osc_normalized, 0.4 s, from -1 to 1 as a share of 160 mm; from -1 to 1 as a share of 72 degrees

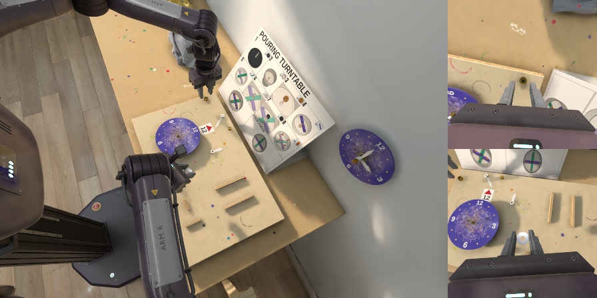R 429 -59 107, 54 14 -83, 27 -96 1, 25. L 609 231 65, 0 0 -100, 99 13 0, 31. Base. Camera 390 -301 767, 24 36 -90, 91 -42 7

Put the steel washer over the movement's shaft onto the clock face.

[0.076, 0.606, -0.005, 0.000, -0.002, 0.063, 0.57, 0.000, 0.003, -0.001, 0.000, 0.000, 0.000, 0.44, 0.000, 0.000, 0.000]
